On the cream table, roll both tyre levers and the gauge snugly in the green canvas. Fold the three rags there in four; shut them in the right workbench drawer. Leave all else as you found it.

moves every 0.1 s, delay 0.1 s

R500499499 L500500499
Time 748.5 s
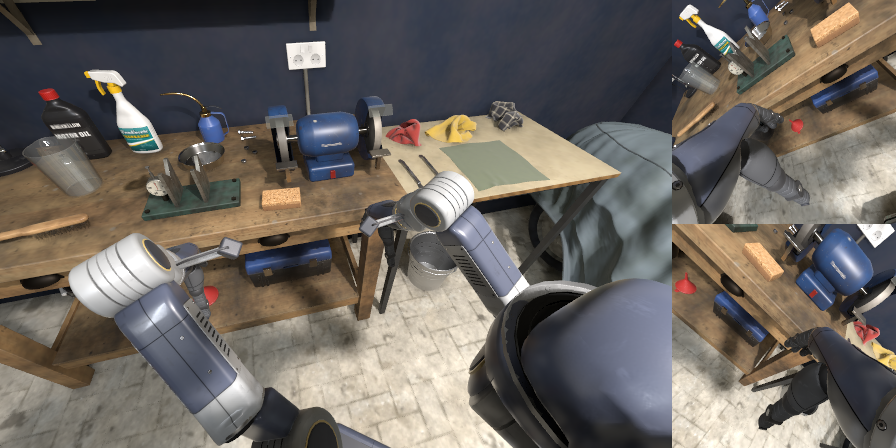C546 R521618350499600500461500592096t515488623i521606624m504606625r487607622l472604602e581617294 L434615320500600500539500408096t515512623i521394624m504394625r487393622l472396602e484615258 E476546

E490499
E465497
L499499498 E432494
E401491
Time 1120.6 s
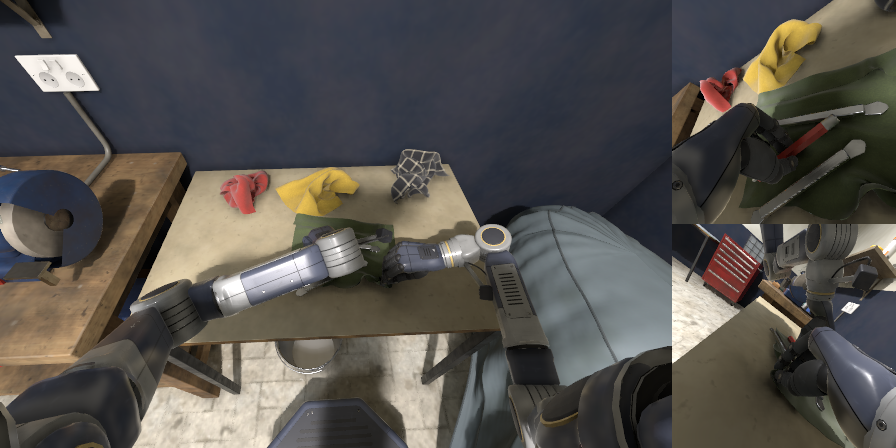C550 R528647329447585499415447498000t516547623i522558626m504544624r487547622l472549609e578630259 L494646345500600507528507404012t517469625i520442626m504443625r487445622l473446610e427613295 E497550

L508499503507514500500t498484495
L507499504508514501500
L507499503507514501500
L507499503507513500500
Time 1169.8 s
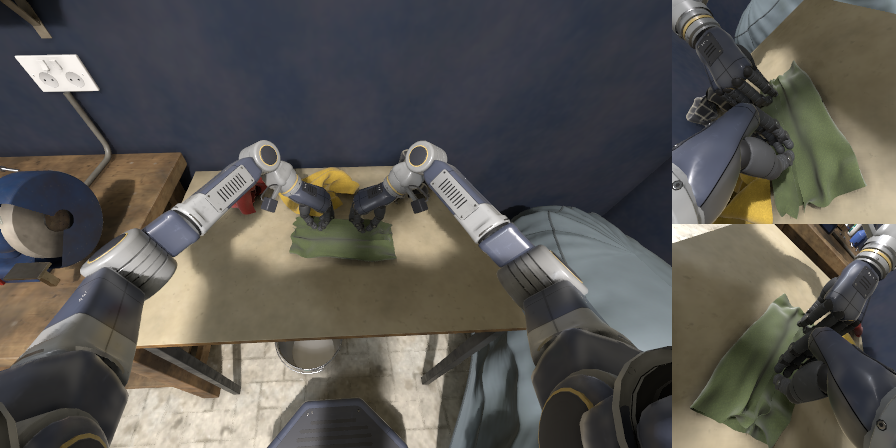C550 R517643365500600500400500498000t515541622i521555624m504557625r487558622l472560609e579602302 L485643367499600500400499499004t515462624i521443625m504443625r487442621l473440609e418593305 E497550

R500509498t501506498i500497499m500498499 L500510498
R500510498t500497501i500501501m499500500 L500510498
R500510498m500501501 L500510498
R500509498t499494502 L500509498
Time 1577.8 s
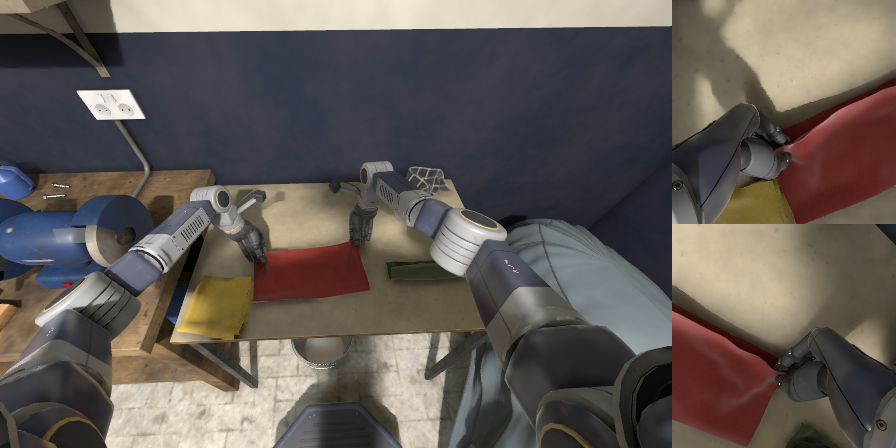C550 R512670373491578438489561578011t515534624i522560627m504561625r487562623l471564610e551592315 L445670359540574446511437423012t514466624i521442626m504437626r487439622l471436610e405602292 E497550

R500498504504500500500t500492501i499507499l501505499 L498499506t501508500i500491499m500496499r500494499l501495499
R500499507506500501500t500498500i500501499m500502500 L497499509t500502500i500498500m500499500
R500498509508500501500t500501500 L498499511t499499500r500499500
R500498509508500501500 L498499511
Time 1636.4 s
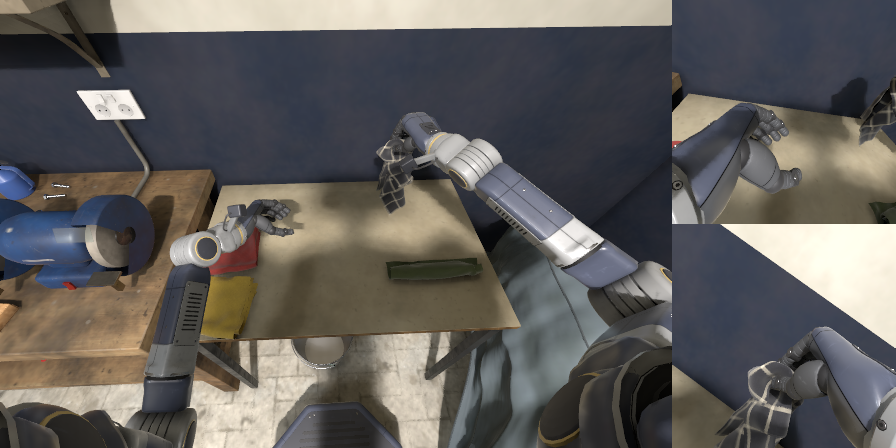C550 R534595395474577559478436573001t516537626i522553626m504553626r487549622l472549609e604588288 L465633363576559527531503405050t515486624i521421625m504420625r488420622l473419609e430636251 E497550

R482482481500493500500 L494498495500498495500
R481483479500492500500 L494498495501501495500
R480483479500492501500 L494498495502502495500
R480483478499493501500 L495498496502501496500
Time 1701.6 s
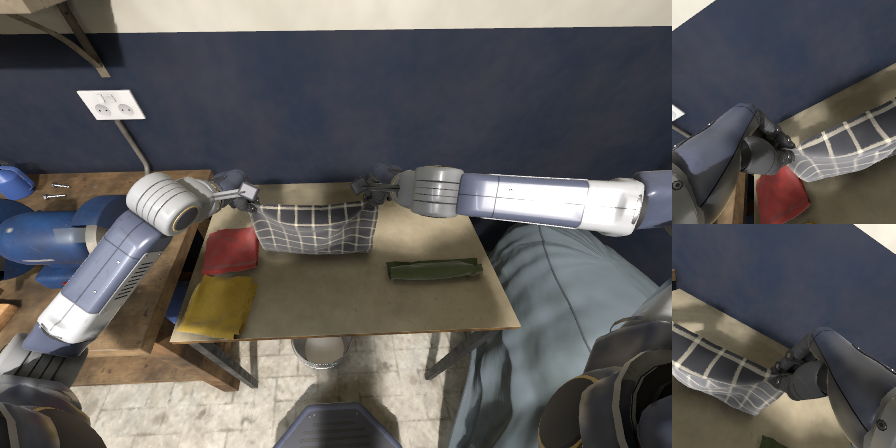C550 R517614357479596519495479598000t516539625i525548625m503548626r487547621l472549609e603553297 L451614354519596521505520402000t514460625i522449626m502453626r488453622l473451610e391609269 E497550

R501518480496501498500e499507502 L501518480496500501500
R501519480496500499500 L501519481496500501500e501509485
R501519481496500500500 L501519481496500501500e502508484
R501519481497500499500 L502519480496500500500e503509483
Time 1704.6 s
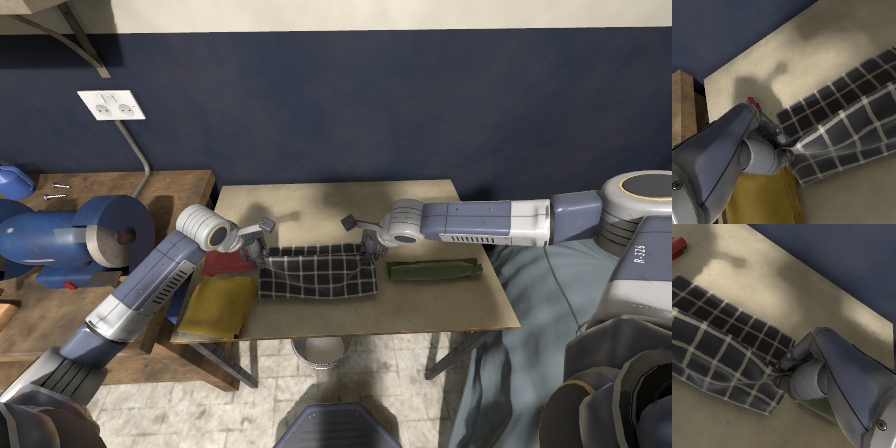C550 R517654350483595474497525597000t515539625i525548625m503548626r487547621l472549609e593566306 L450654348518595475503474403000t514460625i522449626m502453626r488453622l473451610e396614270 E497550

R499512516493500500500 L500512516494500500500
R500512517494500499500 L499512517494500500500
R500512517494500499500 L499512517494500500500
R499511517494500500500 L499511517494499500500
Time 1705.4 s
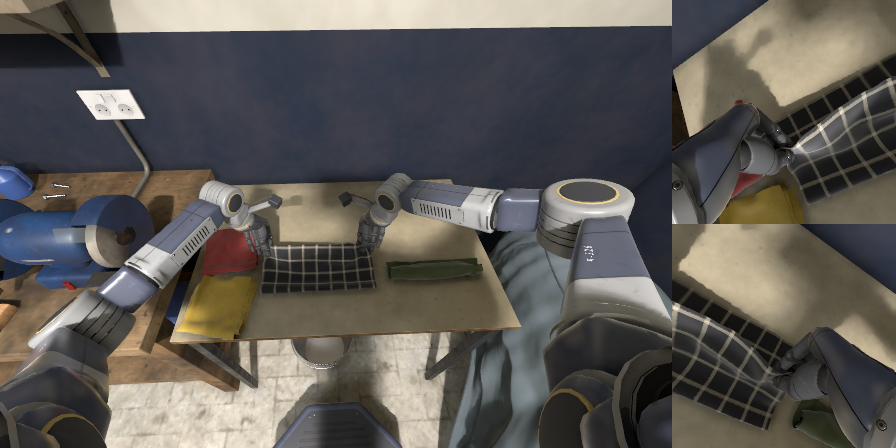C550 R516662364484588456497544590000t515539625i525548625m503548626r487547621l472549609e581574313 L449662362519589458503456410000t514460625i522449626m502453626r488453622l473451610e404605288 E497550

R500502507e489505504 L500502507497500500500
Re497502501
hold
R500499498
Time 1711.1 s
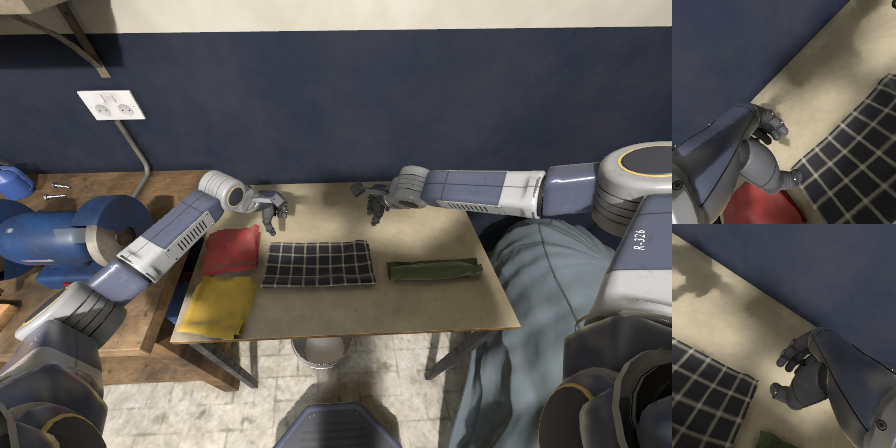C550 R525642374486599498496501600024t515527625i521566626m504567625r487566621l473569609e592557307 L458648374509599492468495405054t515488624i521419625m504419625r487419622l473416609e400603288 E497550

R513494490502500500500 L512503493502514500500
R512495490503500500500 L512503493502514500500
R512495490503499500500 L512503493502514501500
R512495490503499500500e511496490 L511503493502514501500
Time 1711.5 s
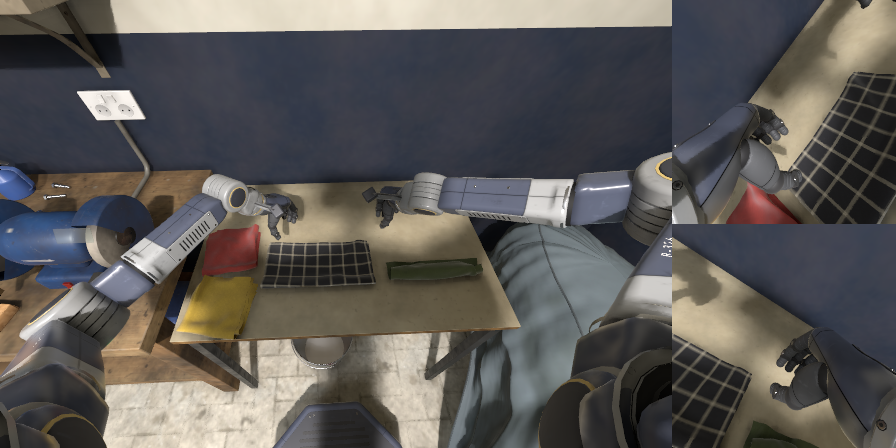C550 R531640369486599503495497600024t515527625i521566626m504567625r487566621l473569609e598557302 L463650371506600494446498416054t515488624i521419625m504419625r487419622l473416609e401603288 E497550

R512495490503500500500 L512503493502514500500
R512495490503500500500 L512503493502513500500
R512495490503500500500 L512502493502513501500e503498505
R512495489503499500500 L511502492502514501500e503497506
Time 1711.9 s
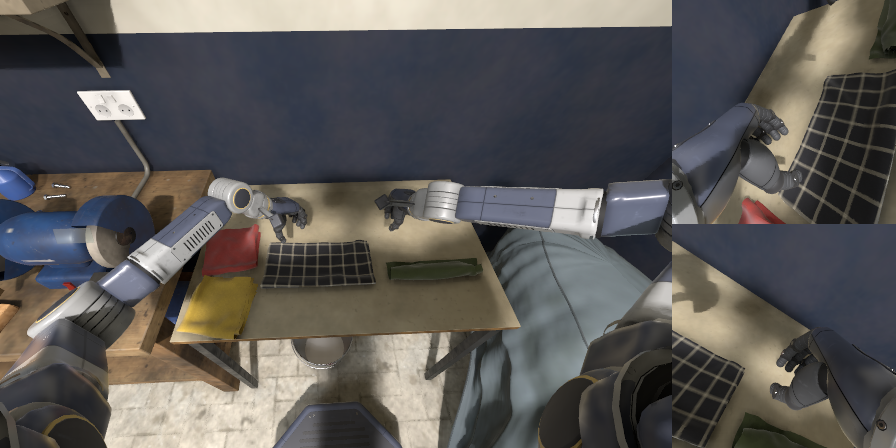C550 R536638366486599507495492600024t515527625i521566626m504567625r487566621l473569609e603556297 L468652368504600495430499429054t515488624i521419625m504419625r487419622l473416609e402603289 E497550

R512495488502500500500 L511504493502514500500
R512495487502500500500 L511507493501513500500
R512496486503500500500 L511508493501513501500
R512496485503500501500 L511508493501513501500
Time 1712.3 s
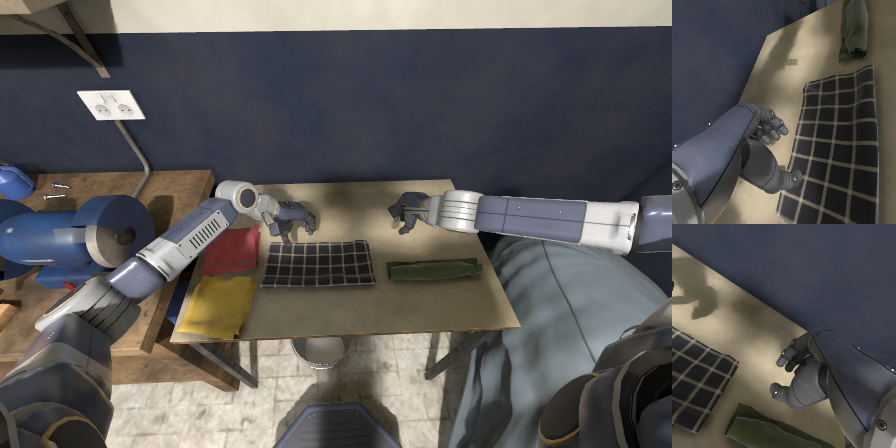C550 R541636361486598511495488599024t515527625i521566626m504567625r487566621l473569609e609556289 L473654366502600497418500443054t515488624i521419625m504419625r487419622l473416609e405604291 E497550

R512496486502500501500 L511507492501513500500
R512496486502500500500 L510507492501513500500
R512496486503500500500e509500483 L510508493501513500500
R512496486503500500500 L510508493501513500500
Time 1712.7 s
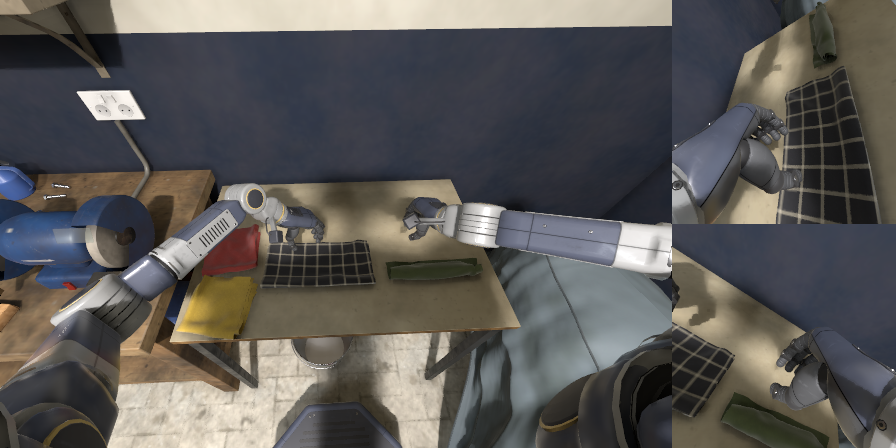C550 R546634356485598515495484599024t515527625i521566626m504567625r487566621l473569609e614557281 L477658363501600498408500460054t515488624i521419625m504419625r487419622l473416609e408605293 E497550

R512496486502500500500 L511507493501514501500
R511496486502500500500 L510507493501513501500e510496508
R511496486503500500500 L510507492501513500500
R511496486503500500500 L510509493501512500500
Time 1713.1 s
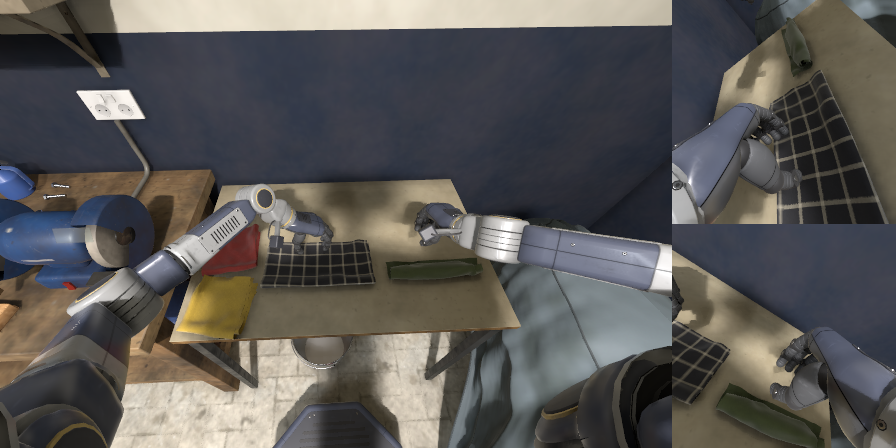C550 R552632349485597519496480598024t515527625i521566626m504567625r487566621l473569609e619558271 L482662360500600499402500482054t515488624i521419625m504419625r487419622l473416609e412604295 E497550

R510497486502500500500 L507520495501508500500
R509497488502500500500 L503528496
R505498493 L500520497
hold
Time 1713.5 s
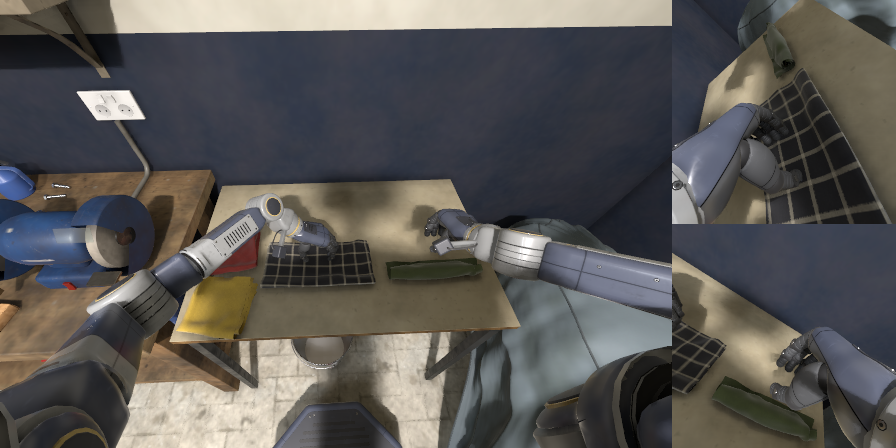C550 R555631346485596522496477597024t515527625i521566626m504567625r487566621l473569609e621559263 L484671359500600500401500487054t515488624i521419625m504419625r487419622l473416609e416608295 E497550

R499499499 L499500499
hold
hold
hold
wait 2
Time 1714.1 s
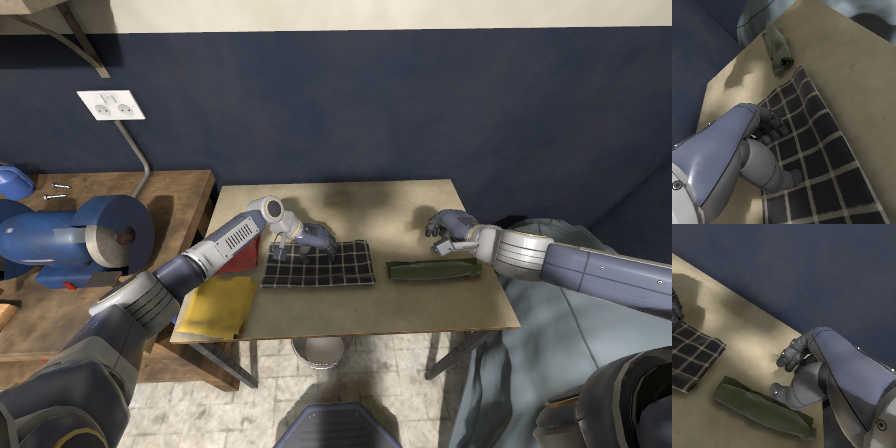C550 R555631346485596522496478597024t515527625i521566626m504567625r487566621l473569609e621558263 L484671359500600500401500487054t515488624i521419625m504419625r487419622l473416609e416608295 E497550

L498499500
hold
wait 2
L500503497
L499506495
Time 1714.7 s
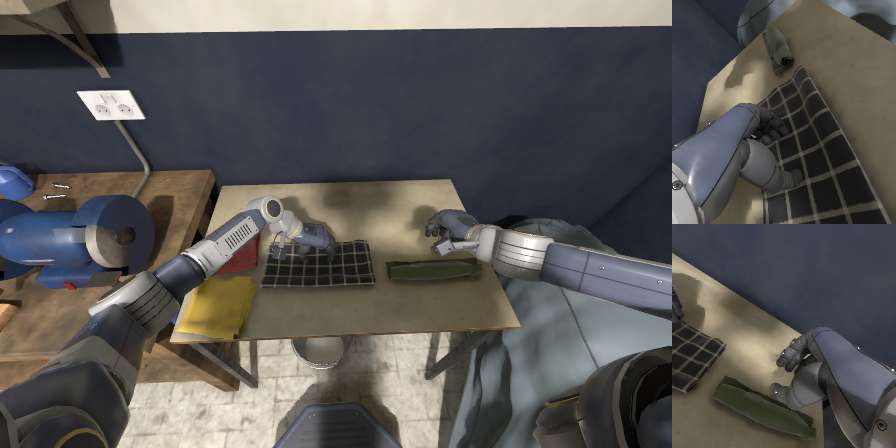C550 R555631346485596522496478597024t515527625i521566626m504567625r487566621l473569609e621558263 L484671359500600500401500487054t515488624i521419625m504419625r487419622l473416609e416608295 E497550

L499507494
L499507495
hold
L499501498
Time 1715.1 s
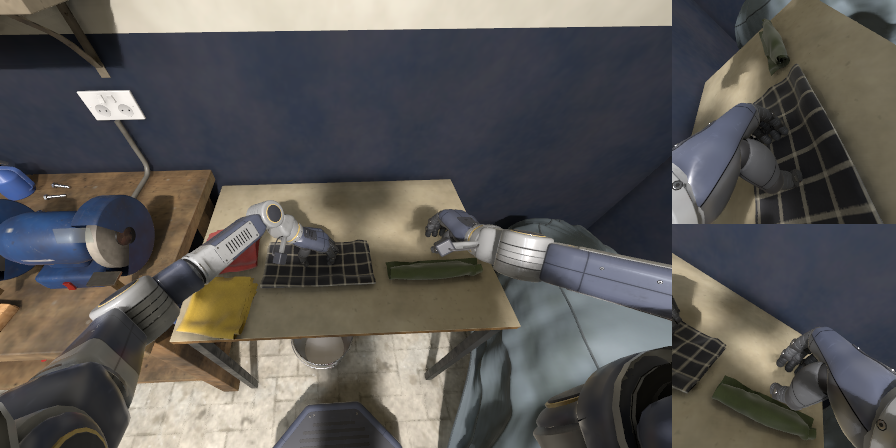C550 R555631346485596522496478597024t515527625i521566626m504567625r487566621l473569609e621558263 L484674357500600500401500487054t515488624i521419625m504419625r487419622l473416609e416609294 E497550

hold
hold
L500500499
L500501499
L499501499
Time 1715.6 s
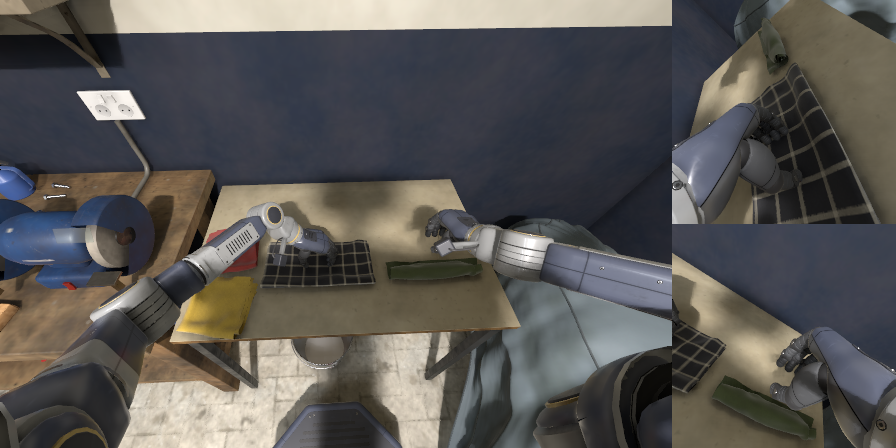C550 R555631346485596522496478597024t515527625i521566626m504567625r487566621l473569609e621558263 L484675357500600500401500487054t515488624i521419625m504419625r487419622l473416609e417610294 E497550

L499501499
L499501499
L499501499
L499502499
hold
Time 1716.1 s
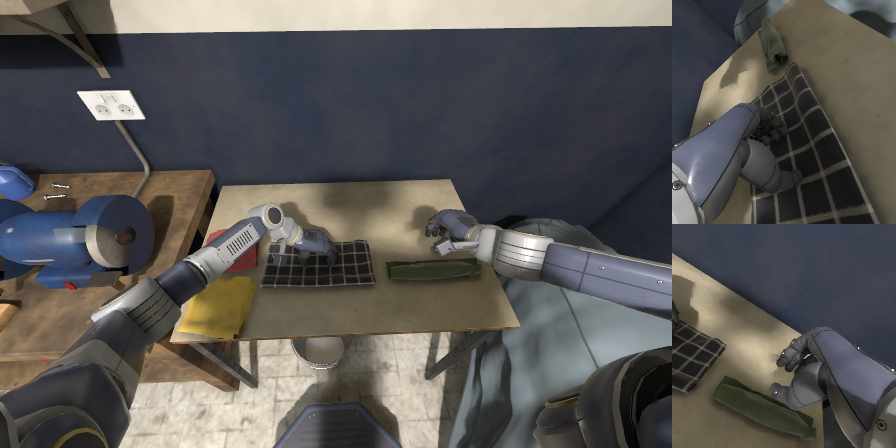C550 R555631346485596522496478597024t515527625i521566626m504567625r487566621l473569609e621558263 L484675358500600500401500487054t515488624i521419625m504419625r487419622l473416609e417610294 E497550

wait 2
Lt500493500i500505500m500505500r500505500l500505500
L499502499
Li500505500r500505500l500505500
Lt500495500i500505500m500505500r500505500l500505500
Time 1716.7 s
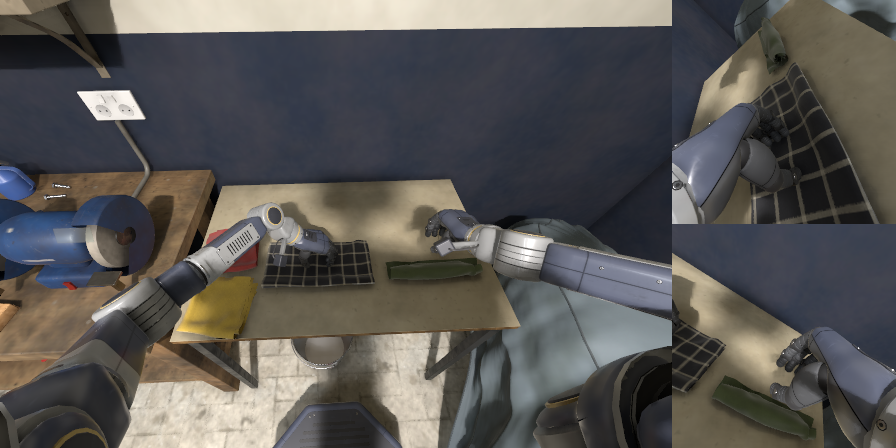C550 R555631346485596522496478597024t515527625i521566626m504567625r487566621l473569609e621559264 L484675358500600500401500487046t515484624i521423625m504423625r487423622l473421609e417610294 E497550

Lr500506500l500505500
Lt500496500i500504500m500504500r500506500l500505500
Lt500495500i500504500m500504500r500506500l500505500
L499503498i500504500m500504500r500506500l500505500
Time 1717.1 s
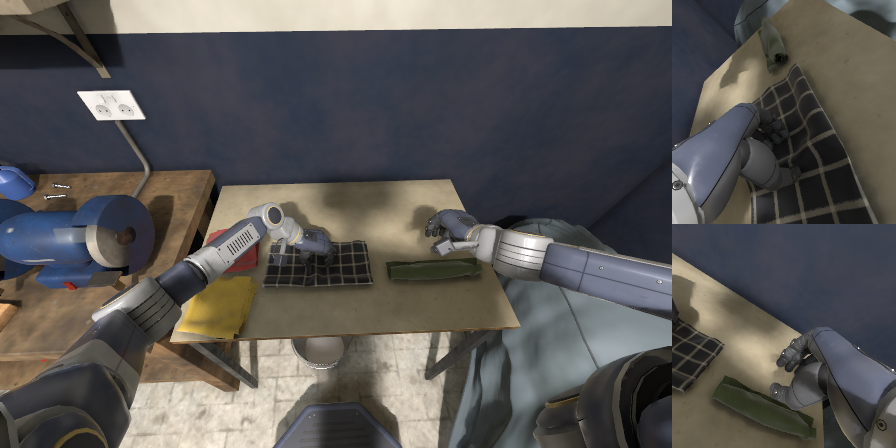C550 R555631346485596522496478597024t515527625i521566626m504567625r487566621l473569609e621559264 L484675358500600500401500486039t515482625i521427625m504427625r487430622l472427609e417610294 E497550

Lt500494499i500504500m500504500r500506500l500505500
L499502498t501494499i500504500m500504500r500506500l500505500
L499502498500500500500t501494500i500504500m500504500r500506500l500505500
Li500504500m500504500r500506500l500505500
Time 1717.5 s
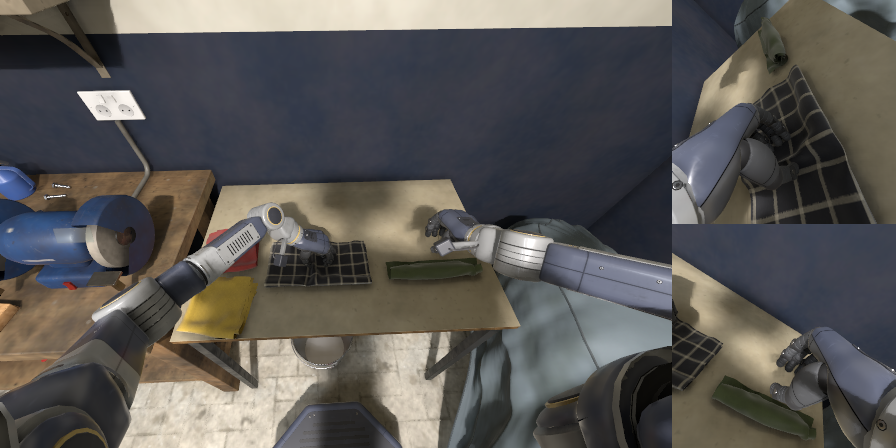C550 R555631346485596522496478597024t515527625i521566626m504567625r487566621l473569609e621558263 L484675358500600500401500486030t515476624i521431625m504432625r487438622l472434609e417610294 E497550

Lt500496500i500504500m500505500r500506500l500505500
Lt500495500i500505500m500505500r500506500l500505500
Lt500494500i500505500m500505500r500506500l500505500
L499503499i500506500m500505500r500506500l500505500
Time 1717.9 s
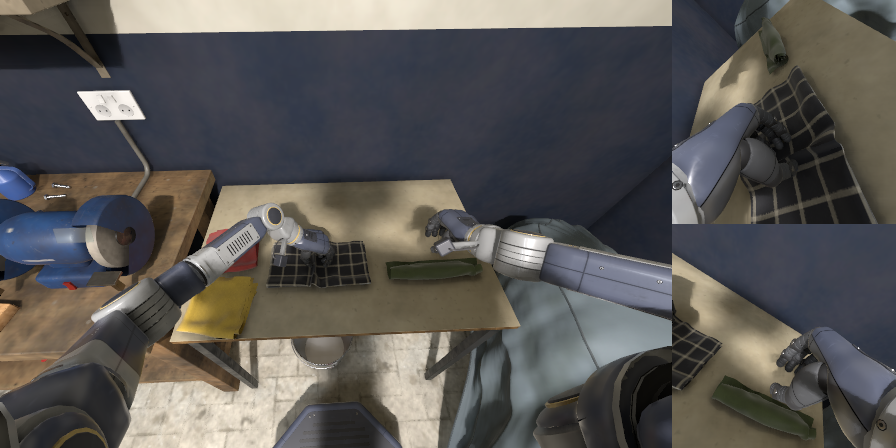C550 R555631346485596522496478597024t515527625i521566626m504567625r487566621l473569609e621558264 L484675358500600500401500486022t515472624i521433626m504437625r487445622l472440609e417610294 E497550

Lt500494500i500507500m500505500r500506499l500505500
Lt500494500i500507499m500505500r500506499l500505500
L497503498t501494500i500502499m500505500l500505500
Lt501493499m500505500l500506500
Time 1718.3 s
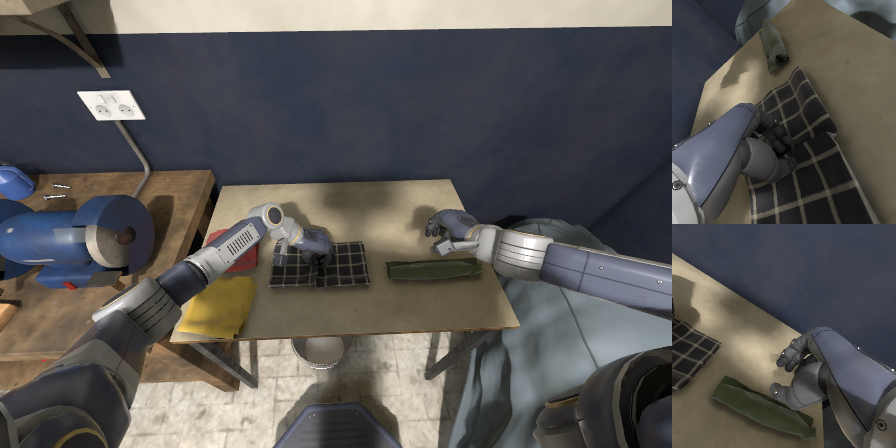C550 R555631346485596522496478597024t515527625i521566626m504567625r487566621l473569609e621558264 L484675358500600500401500486014t514468625i521437626m504443625r487452622l472446609e417610294 E497550

Lt501492499m500505500
Lt501497499m500505500
Lm500505500
Lm500506500
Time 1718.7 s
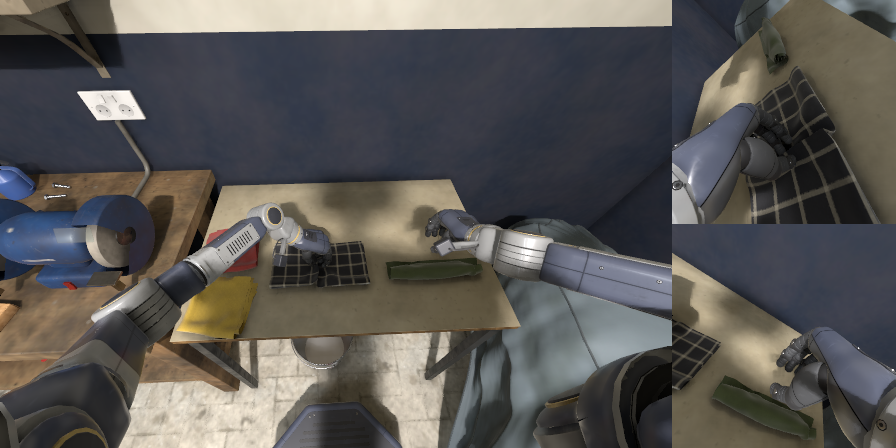C550 R555631346485596522496478597024t515527625i521566626m504567625r487566621l473569609e621558264 L484675358500600500401500486010t514467625i521436626m504448626r487452621l472451609e417610294 E497550

Li500501500m500504500r500499500
Lt501492498i500503499m500501499r500496500l501496500
Lt501487497i500505499m500501498
Lt501485496i500506498m500502498
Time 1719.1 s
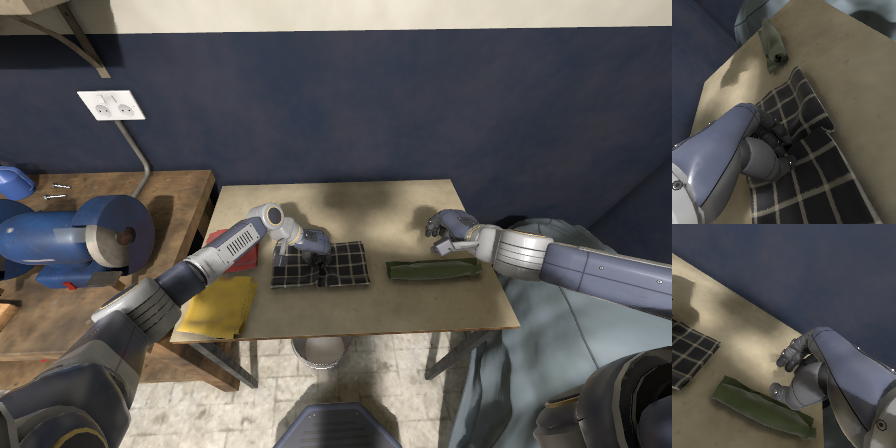C550 R555631346485596522496478597024t515527625i521566626m504567625r487566621l473569609e621558264 L484675358500600500401500486007t515466624i521438625m504449625r487450621l473448609e417610294 E497550

hold
hold
hold
hold
L499503499
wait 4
L499502499
hold
hold
hold
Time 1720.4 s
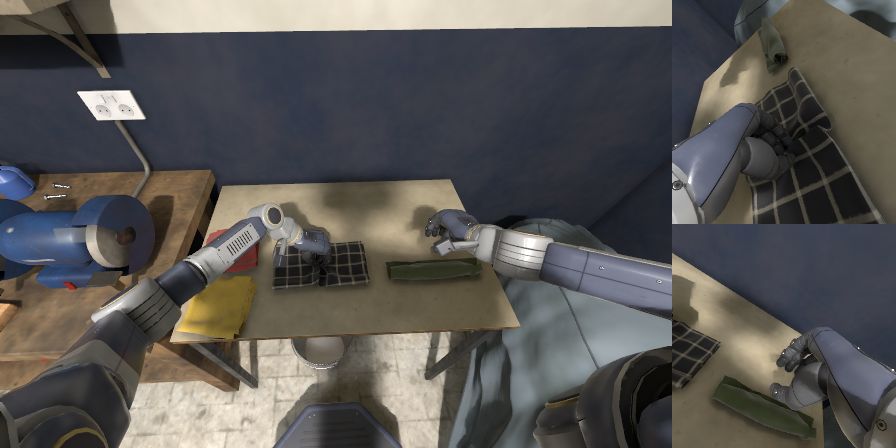C550 R555631346485596522496478597024t515527625i521566626m504567625r487566621l473569609e621558264 L484675358500600500401500486004t514464624i521440624m504449625r487449621l473447609e417610294 E497550

L500503499
hold
hold
L499502499
hold
hold
hold
L499503499
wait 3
Lt502483494i499506499m501505498
Lt503479492i499508498m501506497
hold
Lt503478492m500507497
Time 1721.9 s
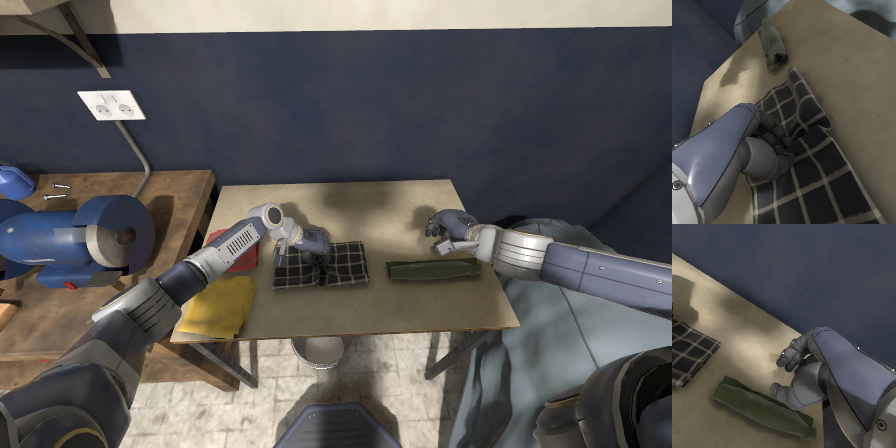C550 R555631346485596522496478597024t515527625i521566626m504567625r487566621l473569609e621559264 L484675358500600500401500486003t515462624i520442624m504448625r487449621l473447609e417610294 E497550

Li500507497
Ll500501500
L500503498m501508497r500501500
Li500507498
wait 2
